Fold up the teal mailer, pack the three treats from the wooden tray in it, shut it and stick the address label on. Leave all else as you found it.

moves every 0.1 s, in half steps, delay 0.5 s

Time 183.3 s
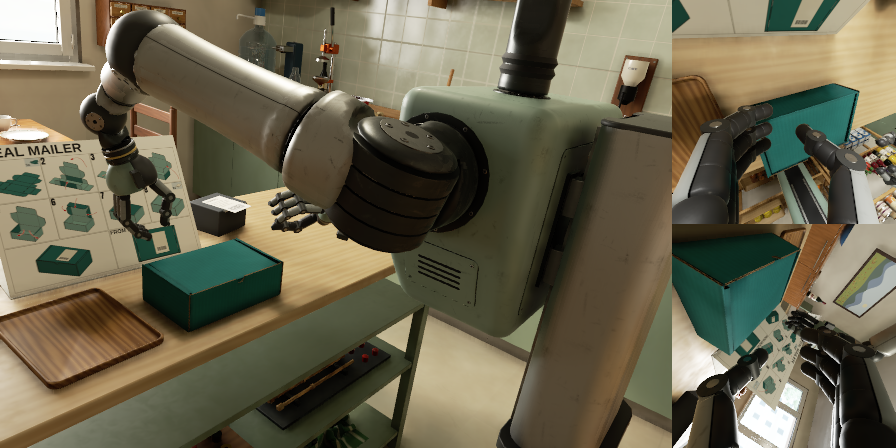C520 R481598509409523465502419442036t500472645i523527646m500526647r477527646e618555543 L420604490530593519574464557026t500523645i523479647m500479647r477478647e445514413

R453504609478508504500t500501500i500499500m500499500r500499500 L504486461493490509500t500497499i500502500m500502500r500502500
R458512603476510504500t500502500i500499500m500499500r500499500 L504486461493490509500t500493497i500504499m500504499r500504499
R470526594474516503500t500506498i500497499m500496499r500497499 L504486461495492509500t500500501i500501500m500501500r500501500
R491558569470528499500t500500501i500500501m500499500r500500501 L504486459495490507500t500502501i500499500m500499500
R511584543468540497500i500500501m500501501r500500501e495560468 L506486461495490507500m500498501
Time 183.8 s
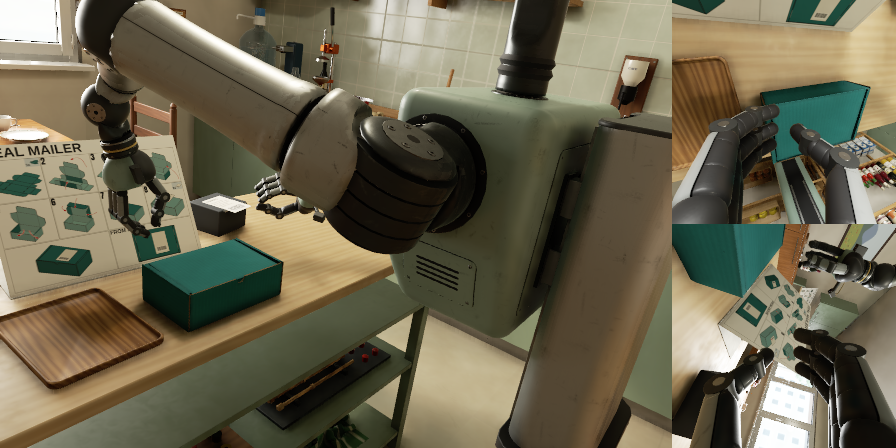C520 R467600543405509470503407464021t500480645i523519646m500518647r477519646e605562543 L421600481522596517571472564011t500515645i523486647m500486646r477485647e442507403

R513582529476538497500t500497501m500502501 L507488467495492507500
R504562524486532497500m500501500 L503490476494494505500
R497534514494520499500 L501496486
hold
R500498498
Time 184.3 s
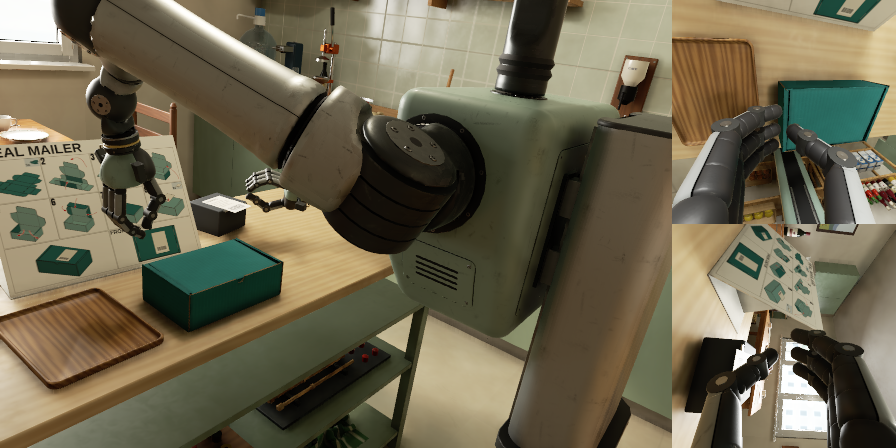C520 R458607570402500481503401487013t500484644i523517646m500515646r477516646e589574539 L421596471513598513566481572007t500513644i523488646m500488646r477488646e441502393

hold
L504498498500500502500
hold
R500496496
R499494494
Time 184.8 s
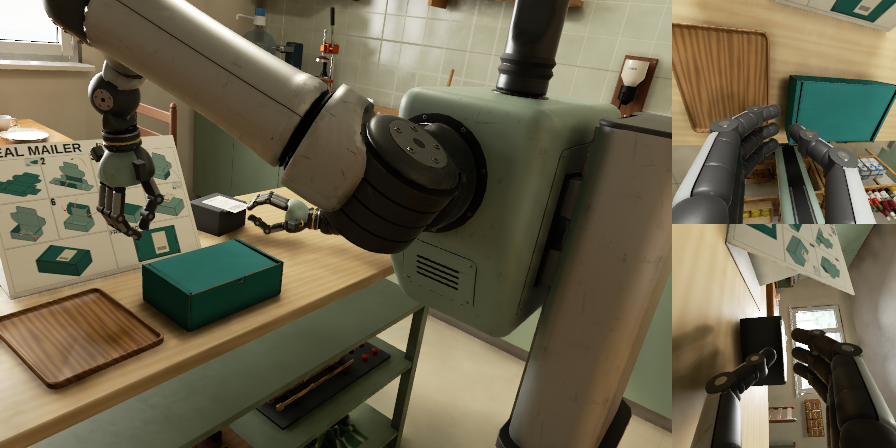C520 R459621576400500503500400500017t500481645i523517647m500517647r477517647e589582534 L421595466509599511564486576010t500514645i523487646m500487647r477488647e441500389

hold
hold
R500498498
R492498503
R481496508
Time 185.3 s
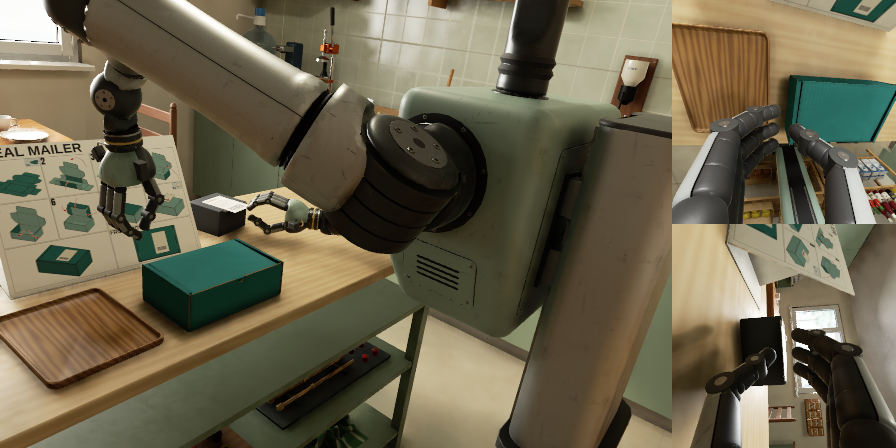C520 R459621576400500504500400500018t500481645i523517647m500517647r477517647e589582534 L421595466509599511564486576010t500514645i523487646m500487647r477488647e441500389

R469496511
R465496516
R471498513
R481496508t500502500i500497500m500498500r500497500
R490496503t500505500i500494500m500495500r500494500
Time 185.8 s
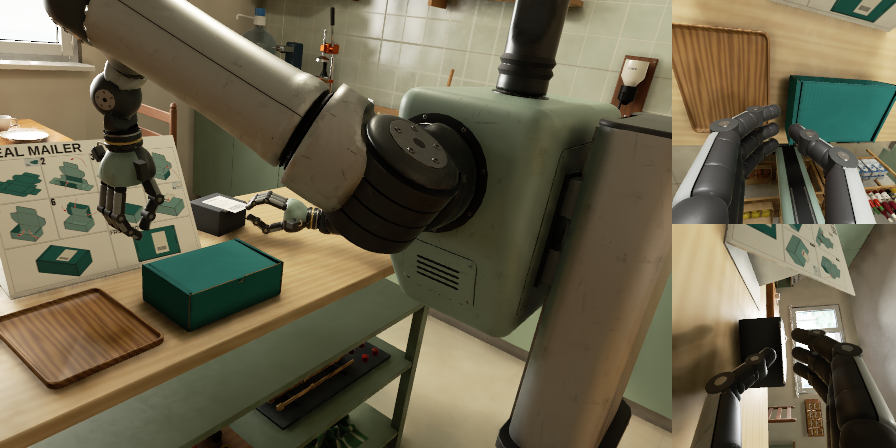C520 R458621576400500504500400500018t500481645i523517647m500517647r477517647e588582534 L422595466509599511564486576010t500514645i523487646m500487647r477488647e441500389

hold
Rt500505500i500494499m500495500r500494499
Rt500505500i500494499m500495500r500494499
Rt500505500i500494500m500495500r500494500
Rt500505500i500495500m500495500r500495500
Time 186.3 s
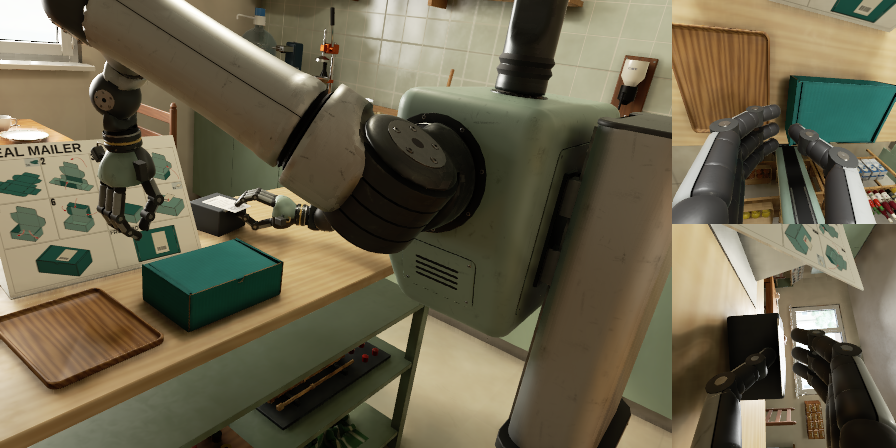C520 R451621579400500503500400500017t500482645i523517647m500516647r477517647e578583532 L421595466509599511564486576010t500514645i523487646m500487647r477488647e441500389

Rt500505500i500496500m500495500r500496500
R502494498t500501500i500499500m500499500r500499500
R500480498495500492500t500503498i500498499m500499499r500499499 L504500504
R500460498490500481500t500505497i500497498r500498498 L509502509
R500424498487500475500t500506497i500495498m500497499r500497499 L513504513498500502500
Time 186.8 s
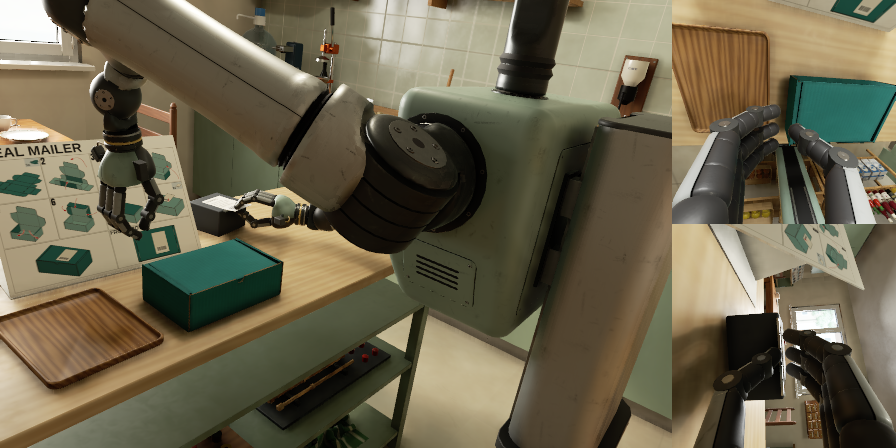C520 R450620580400500504500400500002t500489645i523507647m500508647r477507647e577583532 L421595466509599511564486576010t500514645i523487646m500487647r477488647e441500389

R502390496487500475500e535412551 L518504514496500502500
R514398478492500483500t500506498m500497499 L518504516496500502500
R518418460499502494500m500495498 L518504518498500502500
R525452427500504500500 L516506520498500504500
R532480400500506502500 L516506520496500504500
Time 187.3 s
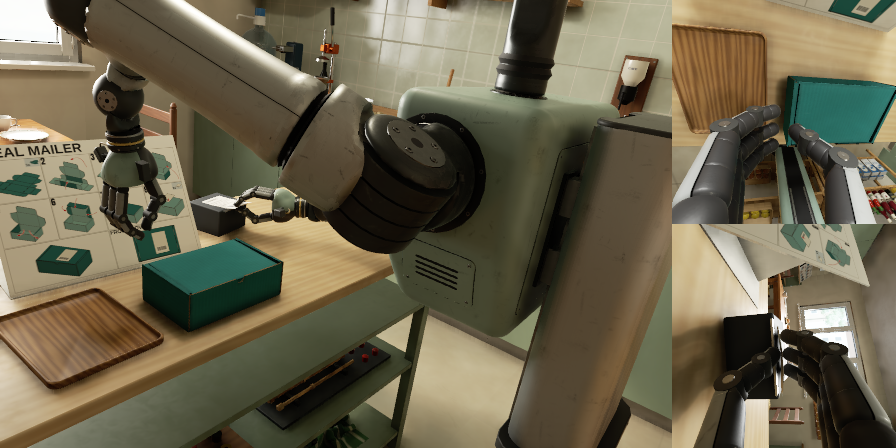C520 R450616580401510504491401505000t500489645i523505646m500506646r477504645e581578535 L422595468509599510564487576010t500514645i523487646m500487647r477488647e441500390

R540498383500508500500 L516504518
R540496383500510500500t500504499e546506493 L518504518498500502500
R540498381500508502500r500498499e535508492 L518506516498500502500
R540500379500508502500e527514491 L516506518496500502500
R538500381500508500500m500494497 L514506519496500502500
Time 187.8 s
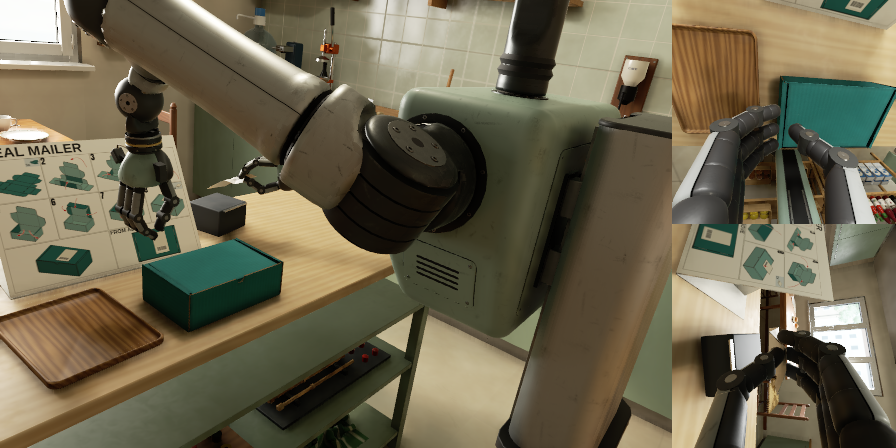C520 R454595568402519506482402510000t500492645i523502645m500507647r477503646e595564543 L427597473506600507564491576010t500514645i523487646m500487647r477488647e443500397

R538498383500508500500 L516506518498500502500
R538498383500508500500 L516504518498500502500
R538498381502510502500 L516504516496500504500
R534500384502510502500e477568468 L518506516
R526502385500508500500e459580458 L516506518498500502500
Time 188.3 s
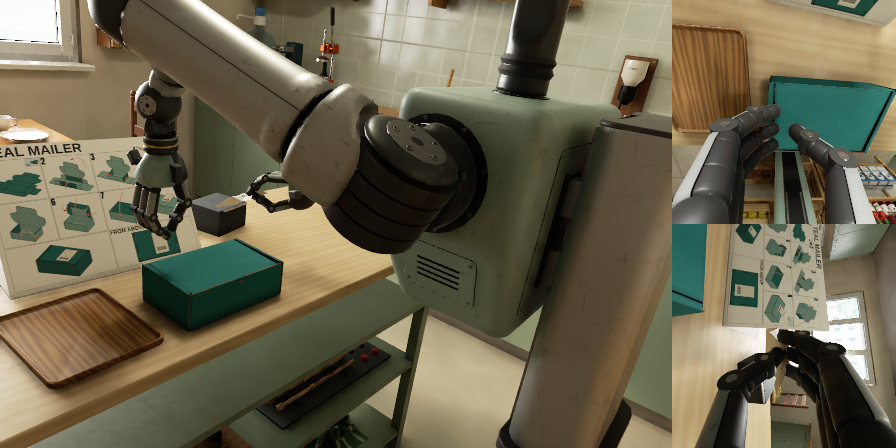C520 R465595537403519514483402512000t500492645i523502645m500507647r477503646e608566541 L431599479504600504564495576010t500514645i523487646m500487647r477488647e446501404

R493506394500506500500e434592445 L514506519498500502500
R460514408e413590437 L516506516496500502500
R446516427e416570442 L514504515
R452512449e435544457 L509502511498500502500
R473504471e463520476
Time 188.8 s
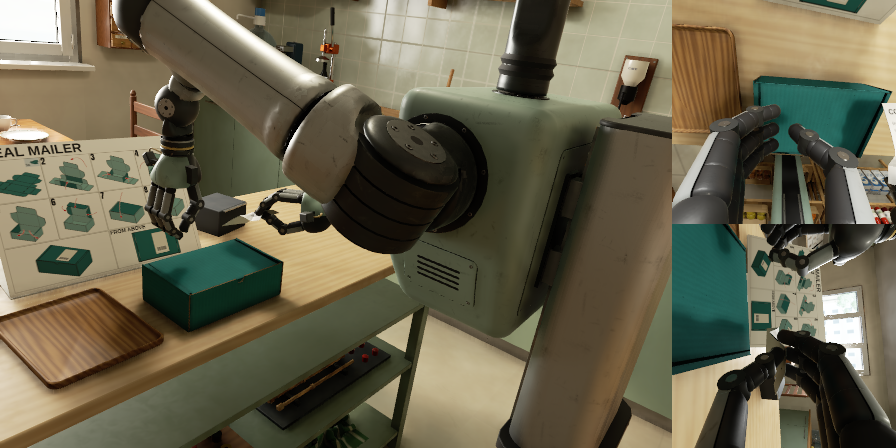C520 R474595510404519522484402512000t500492645i523502645m500507647r477503646e608578535 L435601484501600502564498576010t500514645i523487646m500487647r477488647e449502412

Re485504492 L504498500
R502498498
hold
hold
hold
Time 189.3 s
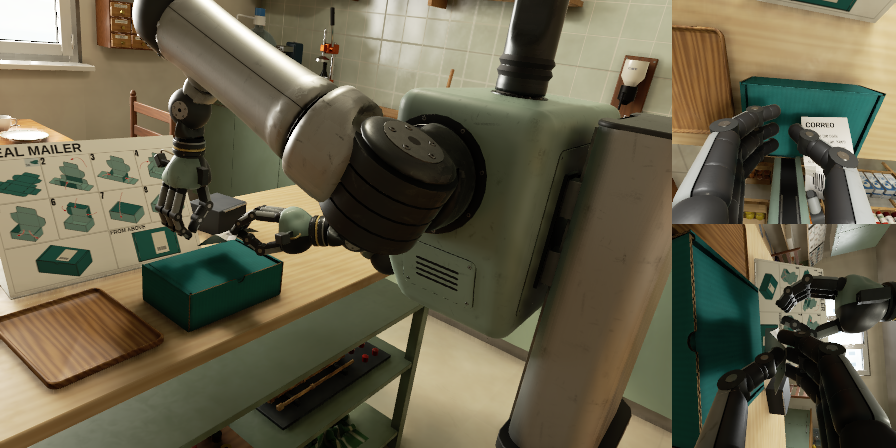C520 R466599488405519525484402513000t500492645i523502645m500507647r477503646e590598521 L438602488500600499564501576010t500514645i523487646m500487647r477488647e453504419

hold
R502500500 L500500498
hold
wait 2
R500514496502502498500 L511500507
R500530496503502494500 L522504516
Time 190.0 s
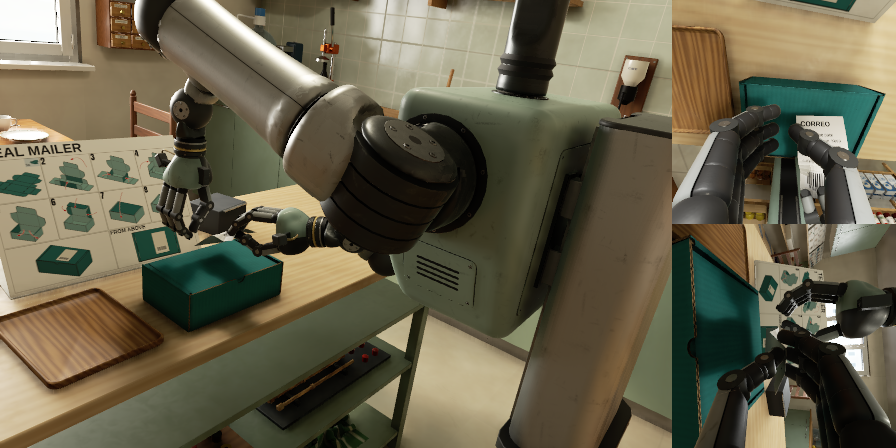C520 R464599487405519525484402513000t500492645i523502645m500507647r477503646e588599520 L438602489499600499564501576010t500514645i523487646m500487647r477488647e453504419

R502548496507502489500 L531510523
R502556498507502485500e495504494 L537512530
R498546498494500479500 L540512532
R496526500481500472500 L540510532
R498512500479500472500 L531512523
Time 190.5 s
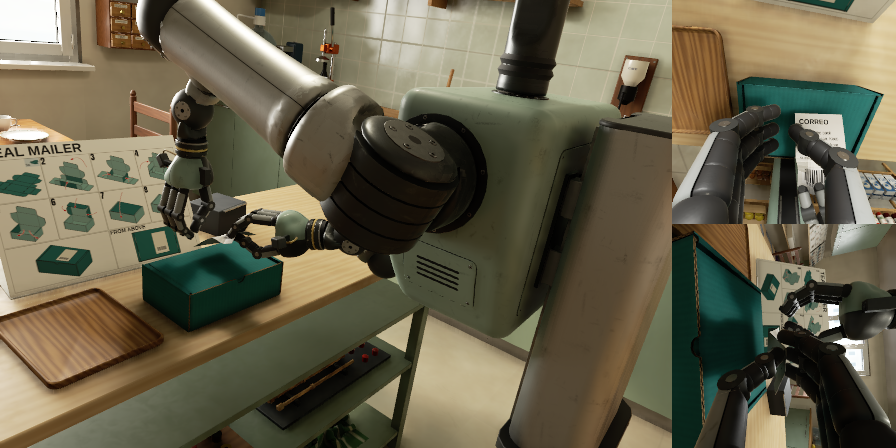C520 R464602487405520525483402512000t500492645i523502645m500507647r477503646e589599520 L439603490499600499564501576010t500514645i523487646m500487647r477488647e453504420

R498502500482500478500 L520512516
R496500498484500482500 L515510510
R496498498486498481500e506534463 L513512509
R498498498486498481500t500503499m500493497e500562426 L508526503
R500500500486500481500e485578391 L504538500
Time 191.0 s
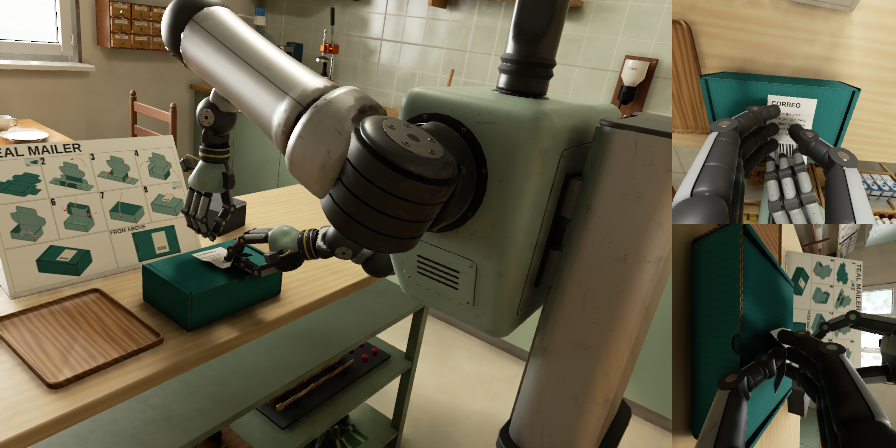C520 R463613487411539524465408518000t500492645i523502645m500507647r477502646e588599520 L449606498499600499565502576010t500514645i523487646m500487647r477488647e458507427

R500502502491500487500 L502538498
R502504502 L500532496
L500522498
Rm500494498 L502514500
R500498496t500501499m500498499r500499499 L502514500r500498501
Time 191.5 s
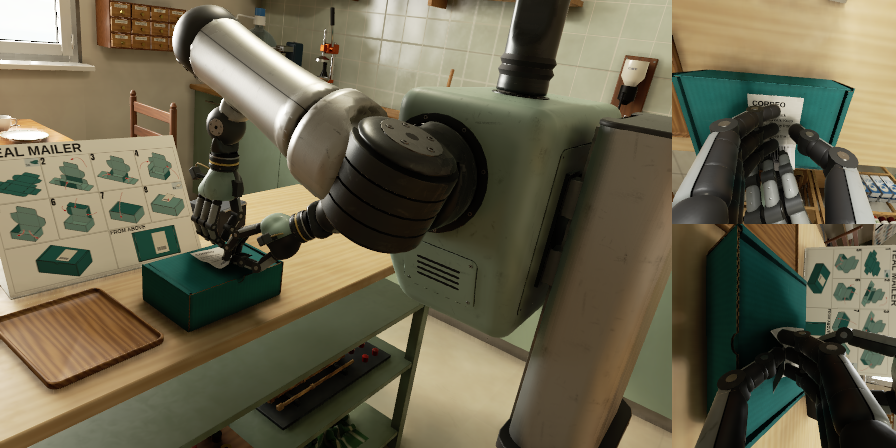C520 R463613488419557517450419531000t500492645i523502645m500506646r477502646e589604514 L452612501499600499564502576010t500514645i523487646m500487647r477488647e460511431

Rt500501500i500499500m500501500r500499500 L502512498
Rt500500499r500501500 Li500500501
Rt500499500i500500499m500502500 Lr500497502
Ri500501499r500502500
Rt500498500i500502499m500503500r500503500 Lr500496502
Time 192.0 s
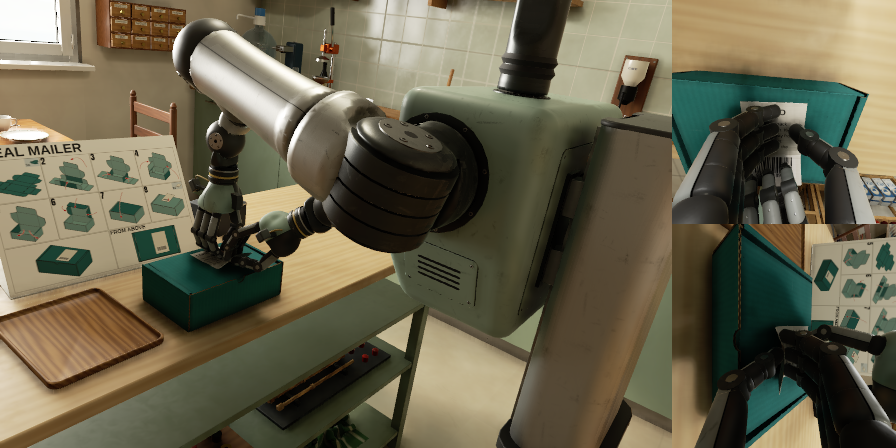C520 R463614488422560515447422533000t500491645i523504646m500506646r477503646e587610504 L452617501499600499564502577010t500514645i523487646m500487647r477489646e460515432

Rt500497500i500504500m500503500r500504500 Lt500501501
Rt500497499i500503500
hold
Ri500500501r500501500 Li500500501
Rt500497498i500505500m500503500r500505500 Lt500502501r500496501
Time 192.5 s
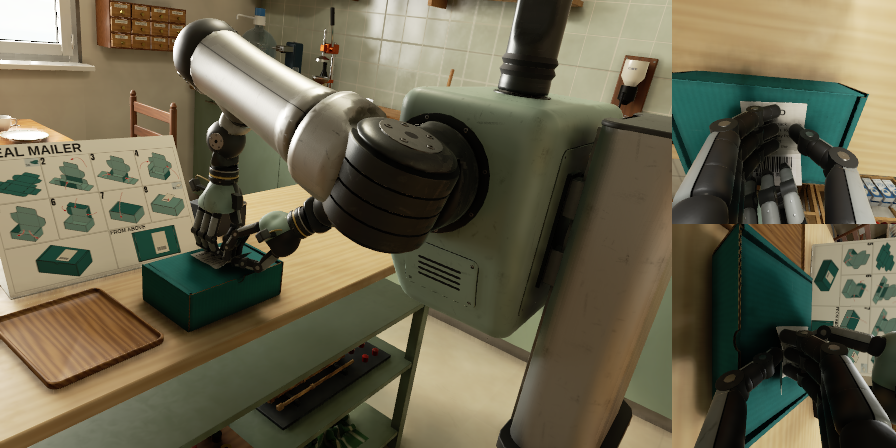C520 R463614488422560515447422533001t500489646i523505646m500508646r477504646e587610504 L452617501499600499564502577010t500514645i523487646m500487647r477488646e460515432

Ri500505500
Ri500505500r500505501
Rt500499499i500504501m500503500r500504501 Lm500501500
R506498495 Lt500503501
R511496491t500501499
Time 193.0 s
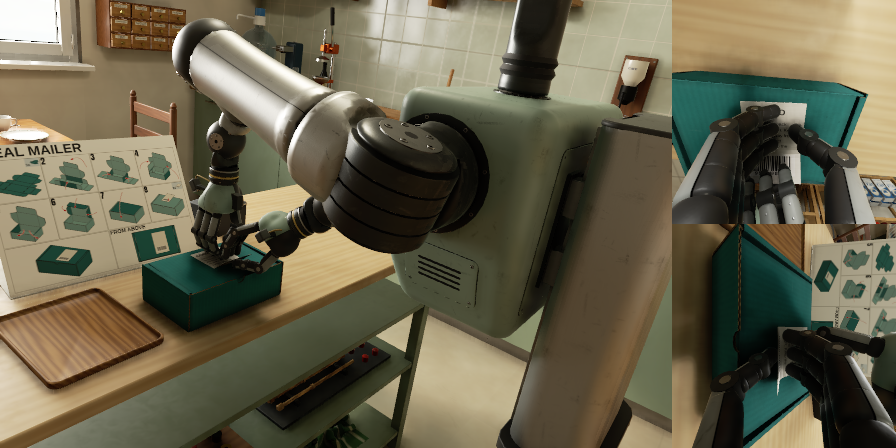C520 R463614488422560515447422533008t500485645i523508646m500511646r477508646e587610504 L452617501499600499564501577009t500514645i523487646m500487647r477487647e460515432

R520492482502500502500t500502499i500501500 Lr500498501
R529488473505500506500t500503499r500501500
R531486469507498507500t500504499
R528486465507498509500 Lt500504502i500498502m500499500
R529490469507500509500t500505498 Li500498501r500499501
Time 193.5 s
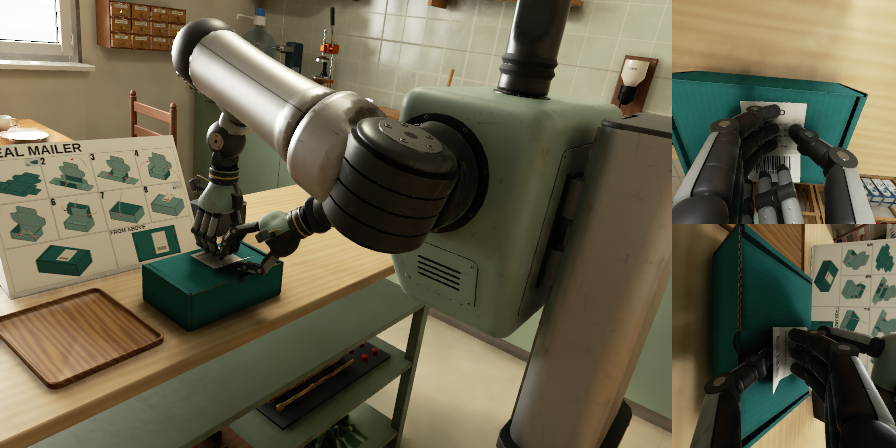C520 R463614488422560515447422533017t500480645i523514647m500515646r477514646e587610504 L452617501499600499564501577009t500514645i523487646m500487647r477486647e460515432

R522496484t500506498 Li500498501m500498500r500499501
Rt500507497 Lt500505502
Li500500499
Rt500507497
R507496493 Lt500506502m500500501
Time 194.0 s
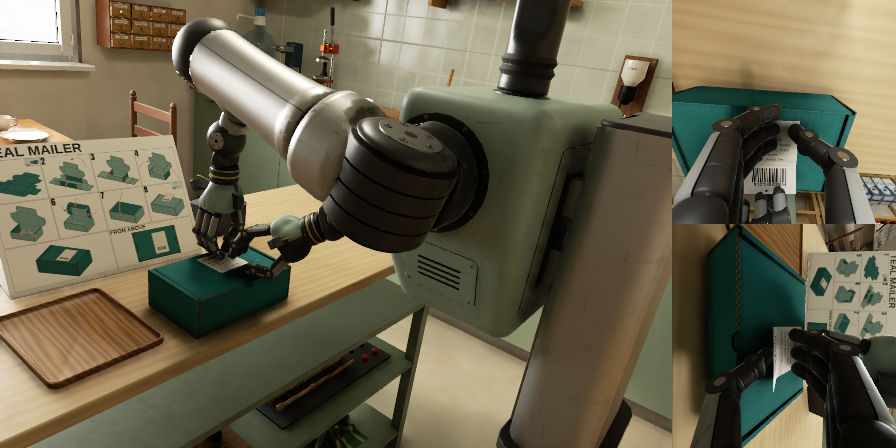C520 R468612483418555518451417529018t500479646i523515646m500515646r477515646e590602517 L452617501499600499564501576008t500513644i523488647m500488646r477486647e460515432

R513496491t500506498 Lt500506503
R521496488t500506498
R525494485 Lt500506503
R524494483 L498514498m500499500
R519496488
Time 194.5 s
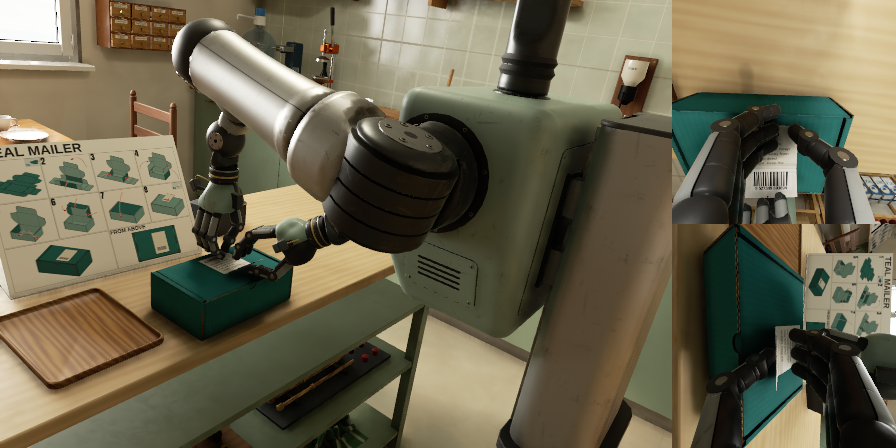C520 R470612482418553519453416528016t500482645i523515646m500515646r477515646e589596523 L452617501500600499565501576009t500513644i523487647m500487646r477487646e460515432

R510500495500500500500t500501500 Lr500499501
Rt500497501
hold
Rt500497501 Lt500507503r500499500
Lr500499500
